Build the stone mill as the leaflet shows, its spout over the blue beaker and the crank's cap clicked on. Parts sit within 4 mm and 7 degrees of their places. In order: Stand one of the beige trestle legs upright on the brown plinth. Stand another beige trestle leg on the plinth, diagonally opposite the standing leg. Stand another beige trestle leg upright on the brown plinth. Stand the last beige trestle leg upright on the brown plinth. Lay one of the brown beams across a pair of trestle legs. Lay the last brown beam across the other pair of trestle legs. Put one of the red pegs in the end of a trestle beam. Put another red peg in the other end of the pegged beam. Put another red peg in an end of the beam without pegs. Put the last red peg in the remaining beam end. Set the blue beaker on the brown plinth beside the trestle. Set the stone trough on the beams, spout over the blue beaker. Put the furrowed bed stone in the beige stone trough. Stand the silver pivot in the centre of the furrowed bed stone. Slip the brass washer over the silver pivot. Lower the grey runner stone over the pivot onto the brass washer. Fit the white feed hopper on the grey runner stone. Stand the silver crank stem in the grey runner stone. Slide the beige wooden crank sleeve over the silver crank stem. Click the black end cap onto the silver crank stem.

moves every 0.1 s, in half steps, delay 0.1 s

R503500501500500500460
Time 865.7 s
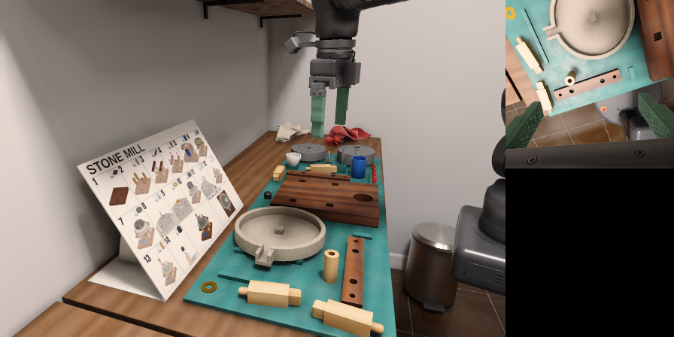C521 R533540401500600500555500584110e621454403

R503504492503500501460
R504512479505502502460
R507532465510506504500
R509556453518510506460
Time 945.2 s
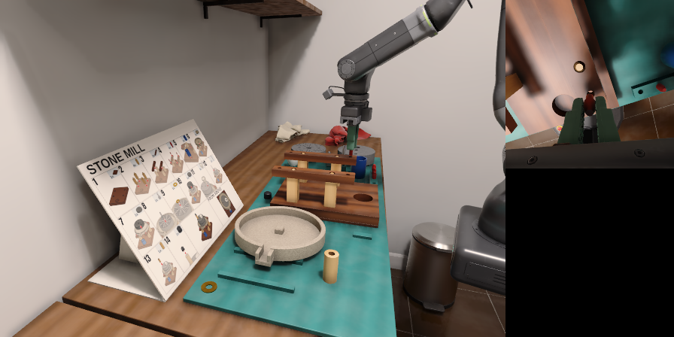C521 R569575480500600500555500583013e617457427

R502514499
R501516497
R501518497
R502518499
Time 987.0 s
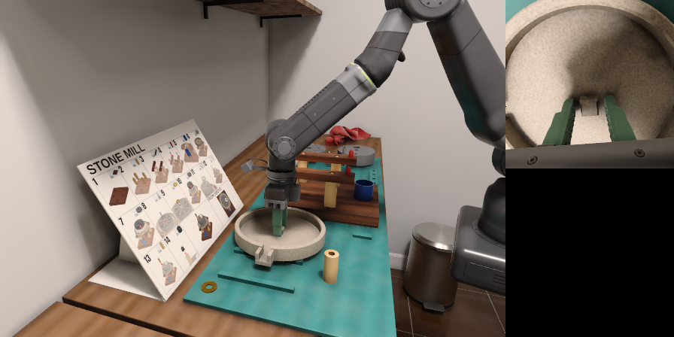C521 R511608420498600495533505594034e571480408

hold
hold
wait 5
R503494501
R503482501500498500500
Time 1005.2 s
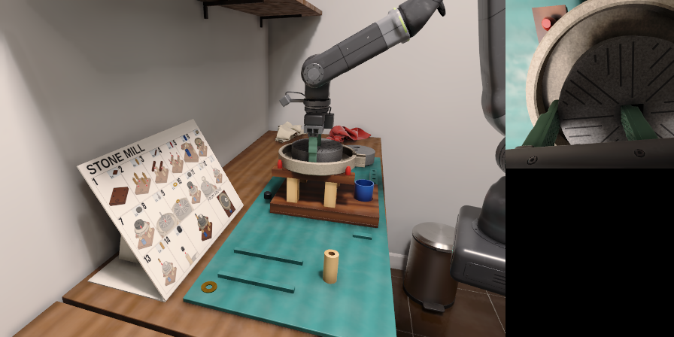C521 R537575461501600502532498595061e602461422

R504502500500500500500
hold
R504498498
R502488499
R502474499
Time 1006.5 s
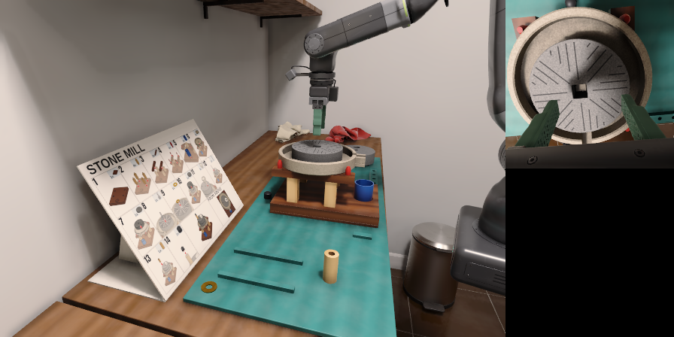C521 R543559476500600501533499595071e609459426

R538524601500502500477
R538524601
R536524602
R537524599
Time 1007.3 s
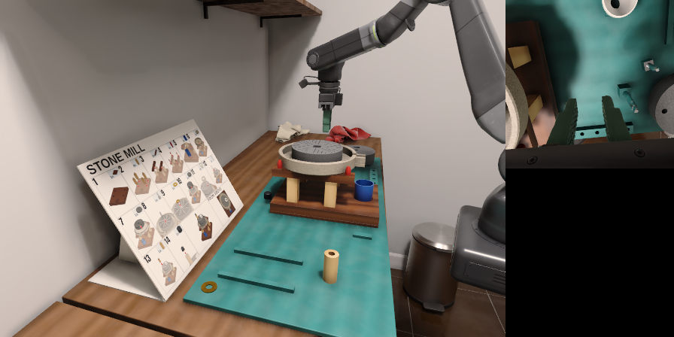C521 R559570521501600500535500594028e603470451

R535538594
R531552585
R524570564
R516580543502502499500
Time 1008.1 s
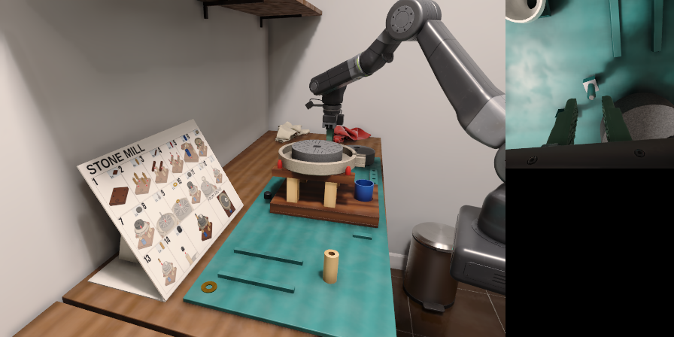C521 R568594548500600500536500593028e599487474

hold
hold
R502506499
R503516501498500501500
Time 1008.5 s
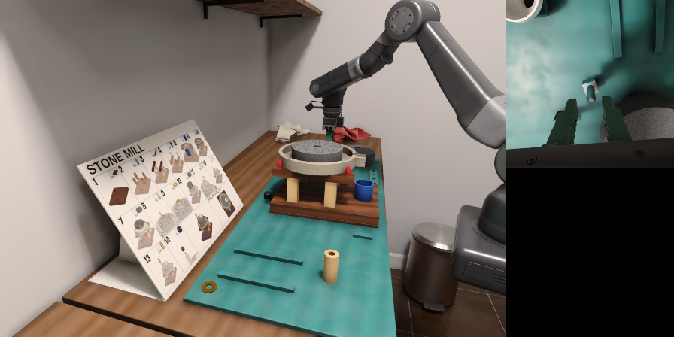C521 R568595548500600500536500593028e599488475

R502528499
R501534497
R501536497
R501534497
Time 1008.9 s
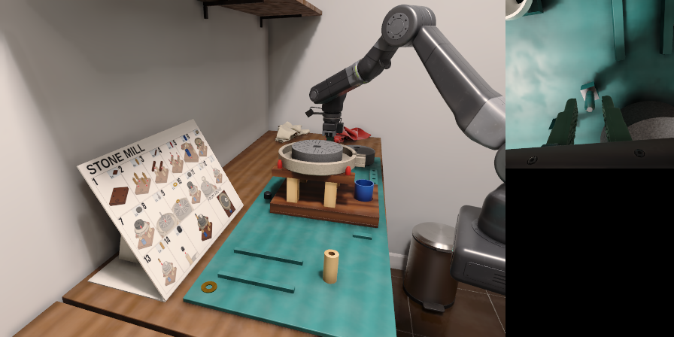C521 R569602549500600499536501593028e598491477

R501520497
hold
hold
R499496498503500501472
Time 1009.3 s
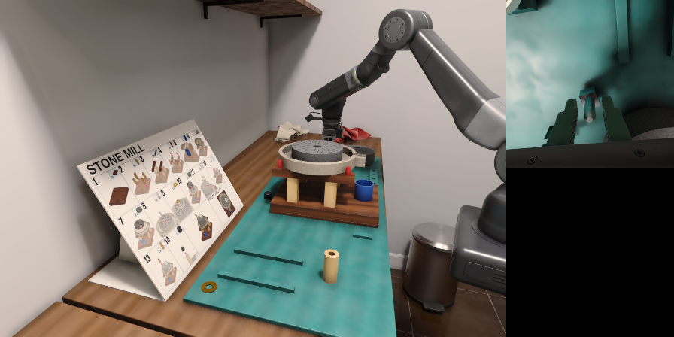C521 R569606549500600499536501593028e597493479

hold
R501498497500500500500
hold
R501496497
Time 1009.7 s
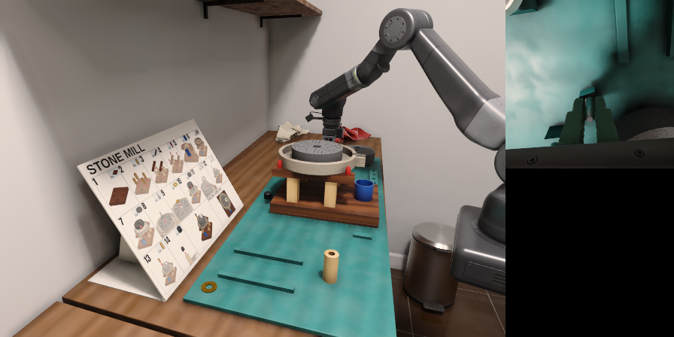C521 R569605549500600500536500593011e597493478

R501480497
R500456496
R498428490500502500500
R493408479500504500500
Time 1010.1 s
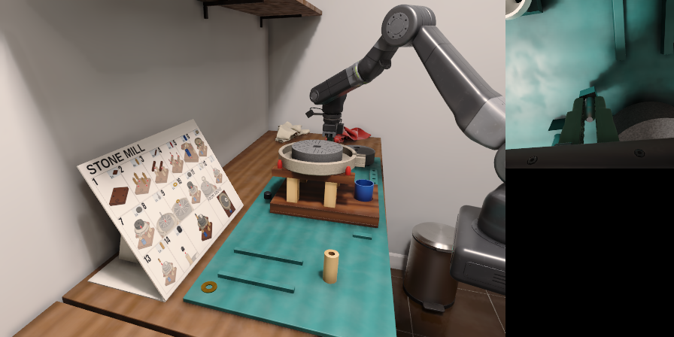C521 R569599548500600500536500593011e598491477

R486406460500506500500
R480414441500506500500
R475428424500506500500
R470442413500506500500
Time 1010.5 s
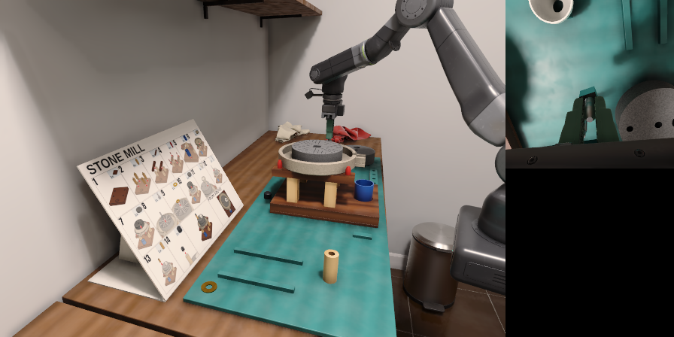C521 R564579536499600500541500591011e602477463

R468450407499506498500
R467454405499508498500
R467454405498508501500
R469454405498508501500
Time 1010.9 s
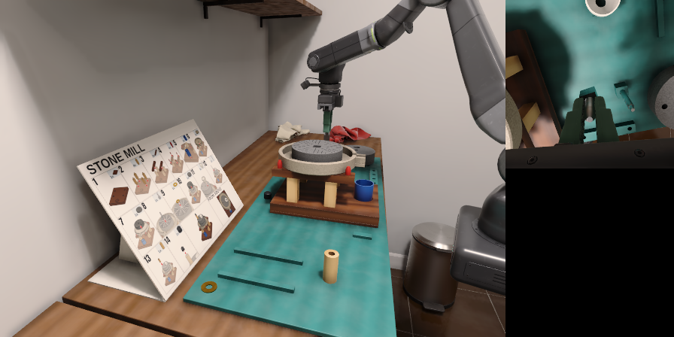C521 R558570519500600500545499589011e603470452

R469456405500508500500
R467456405500506500500
R467454405498506501500
R468454407498506501500
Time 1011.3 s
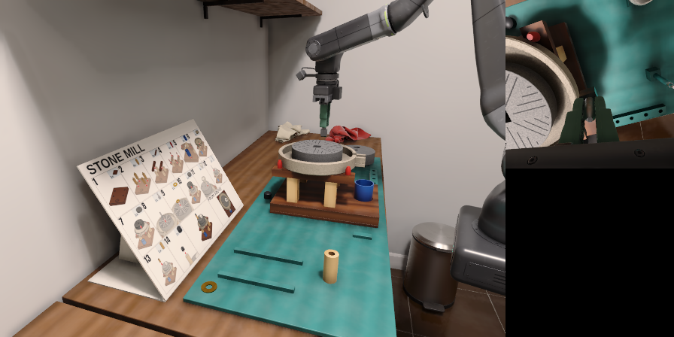C521 R550559496500600500551500586011e607462435

R468458407500506500500
R468464407500506500500
R469488411498506501500
R474516422498504501500
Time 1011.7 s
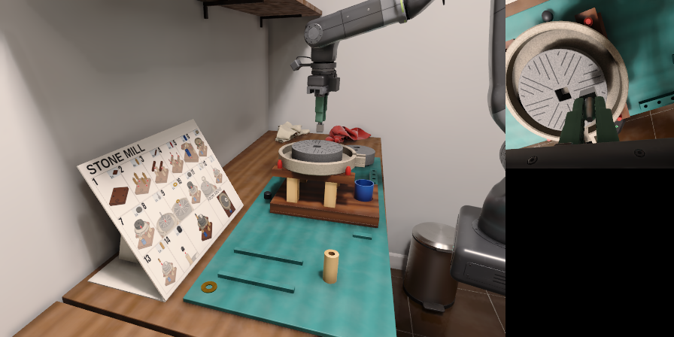C521 R543553476500600500555500584011e611458425

R484532452500504500500
R496534480
R500522496
hold
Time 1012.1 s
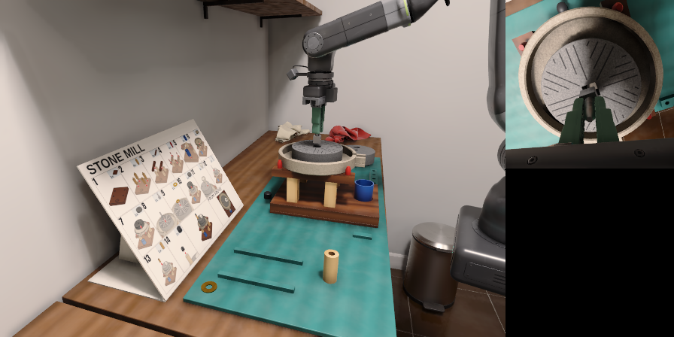C521 R540559470500600500556499583011e609459423

hold
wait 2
R503498501
R503498503
hold
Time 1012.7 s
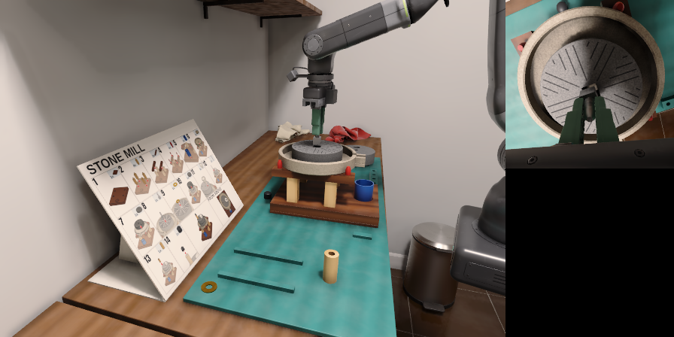C521 R541560470500600500556500583011e608459423

hold
hold
R504504500
R504508500498500501500
R503510501
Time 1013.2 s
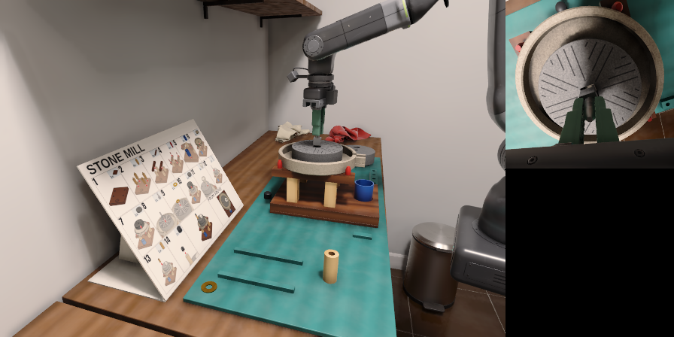C521 R541561470500600500556500583011e608459423

R503510501
R502514499
R502518499
R502520499
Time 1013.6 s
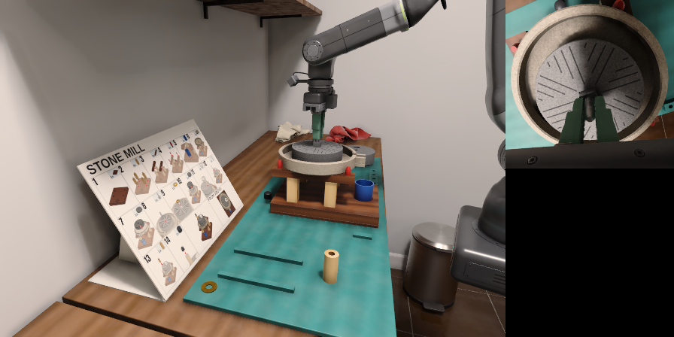C521 R541564470500600499556500583011e607460425

R502518499
R502510499
hold
hold
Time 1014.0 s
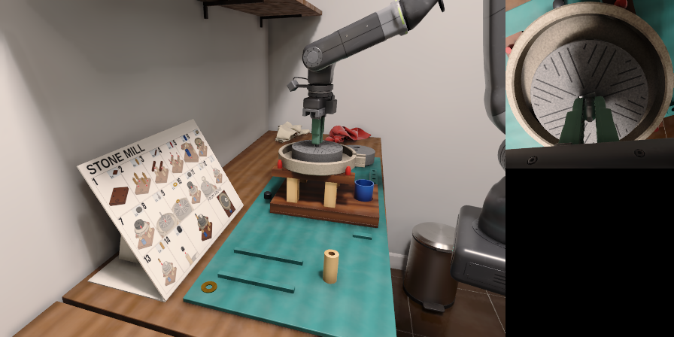C521 R541567470500600500556500583011e606460425

R502504499500500500511
hold
hold
hold
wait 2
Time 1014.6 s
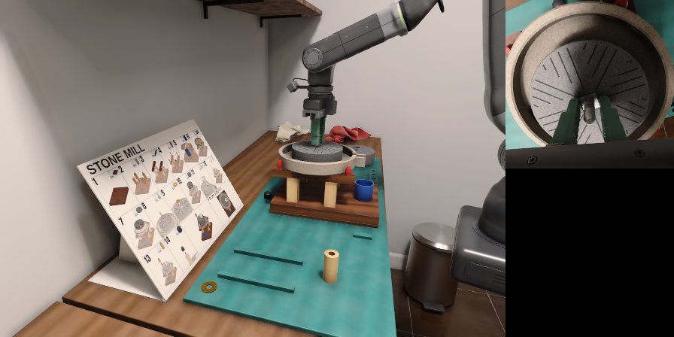C521 R541567471500600500556500583022e605460425

R504490498
R502476499
R502462499
R502450499
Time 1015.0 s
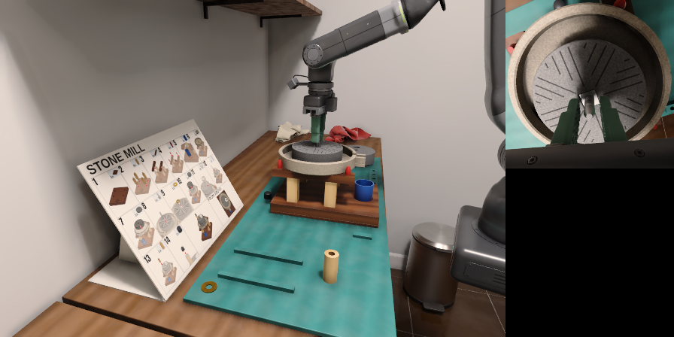C521 R541564471500600500556500583022e606460425

R495444487
R476446464
R461470443500498500517
R448508428
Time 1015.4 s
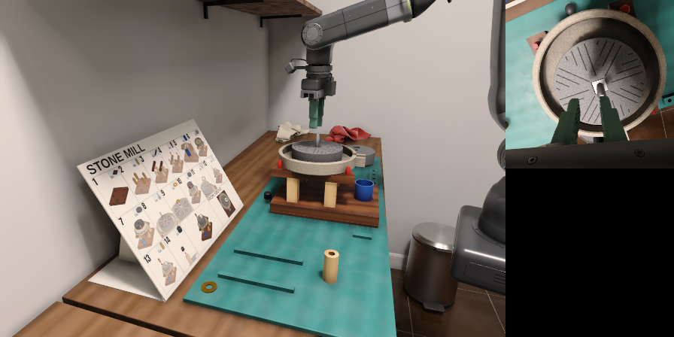C521 R537553466500600500556500583022e610458422

R444538422
R443548420
R443548420500500500500
R445548421
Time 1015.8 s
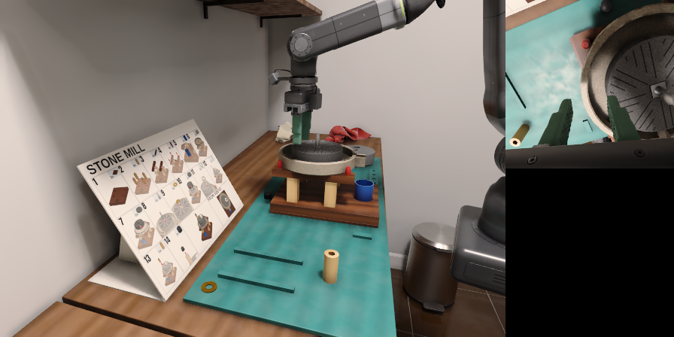C521 R525561449500600500555500583039e603460417

R445550421
R446550423
R444550424
R444548422
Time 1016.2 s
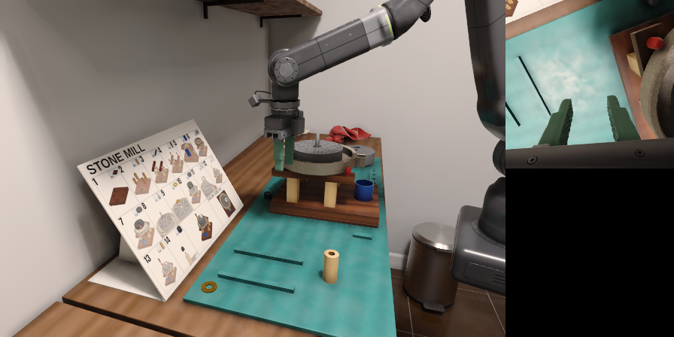C521 R511574430501600500555499583039e588467410

R445548421
R446548423
R446548423
R445548421
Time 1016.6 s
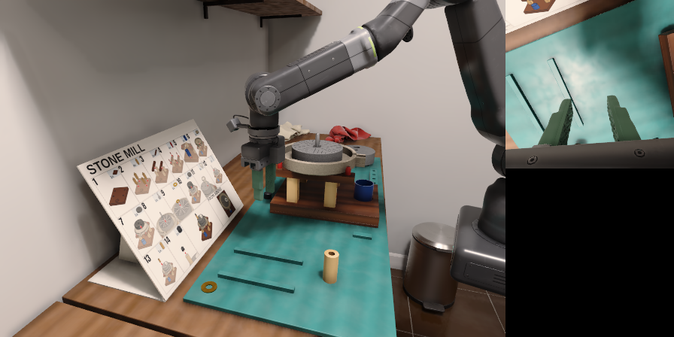C521 R500583415501600500555499583039e579474404

R446548423
R444548424
R444548424
R446548423
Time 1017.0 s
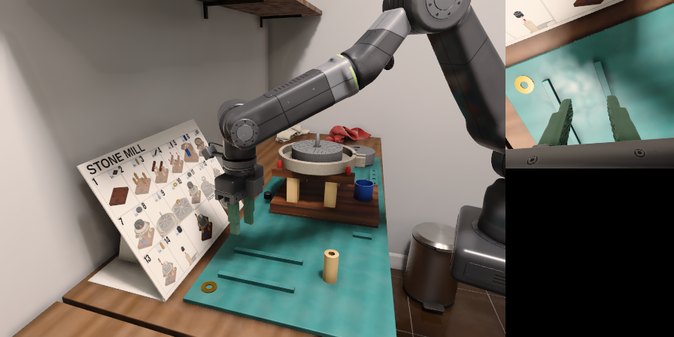C521 R487594397501600500555499583039e567485396

R447548425
R448548428
R458542442
R472532460
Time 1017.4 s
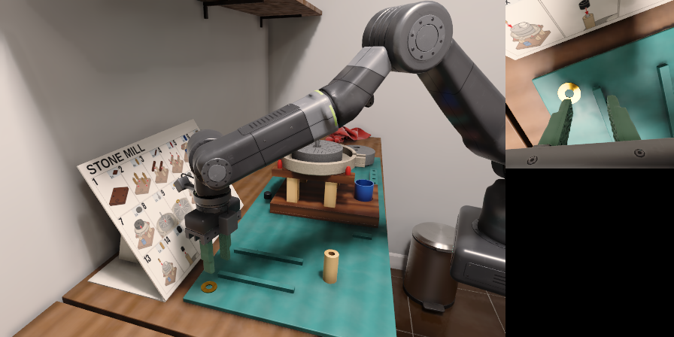C521 R475605381501600500555499583039e557499386

R486518478
hold
R502498499
hold
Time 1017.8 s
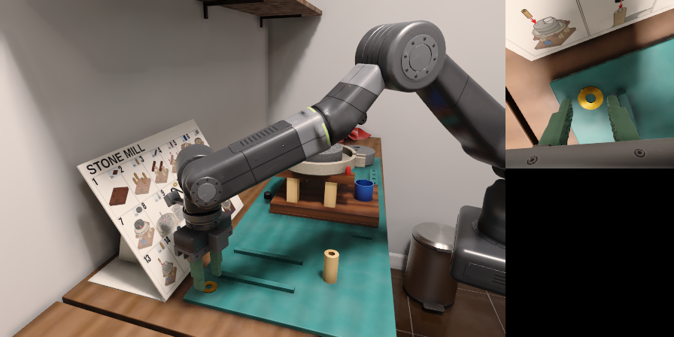C521 R472609377500600500555500583039e554506383

hold
R501510502500498500500
R502520504
R502520504
